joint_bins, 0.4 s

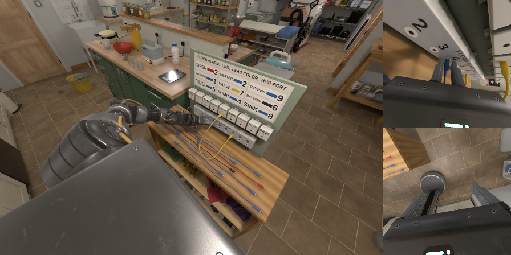R joints -20 134 30 127 -64 33 155, 391 -382 443, 0 0 -100, 0 -100 0, 110. L joints 30 59 -61 75 -1 11 -65, 618 457 94, 80 -39 -45, 5 -71 71, 19. Torso joints 870. Base. Head 48 47. Camera 103 59 745, 46 51 -73, 74 -67 0

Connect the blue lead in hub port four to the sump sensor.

129 127 128 129 128 128 129 255 115 151 132 164 132 100 138 42 128 128 128 128 128 128
